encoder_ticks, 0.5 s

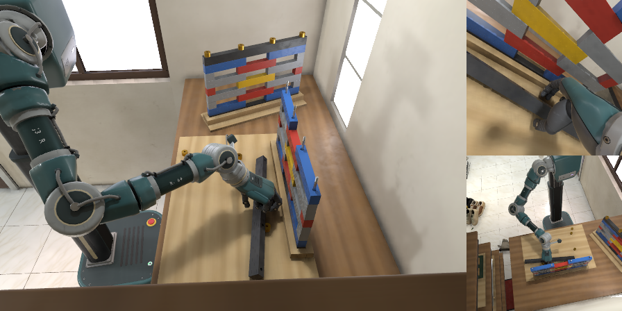R joints 24 49 -40 93 24 -59 53, 563 -298 44, 0 0 -100, 96 -27 0, 52, tips 15 14 125, 24 80 125, 6 80 125, -10 40 66, -21 39 60. Torso joints 769. Base. Camera 417 -797 743, 11 71 -70, 99 -17 -2
2323,2609,1592,3109,2322,1375,2646,52,15,14,125,24,80,125,6,80,125,-10,40,66,-21,39,60,769,0,0,2048

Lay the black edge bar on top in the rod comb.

2308,2605,1591,3105,2307,1388,2654,43,15,21,124,24,76,125,6,76,125,-10,40,66,-21,39,59,769,0,0,2048
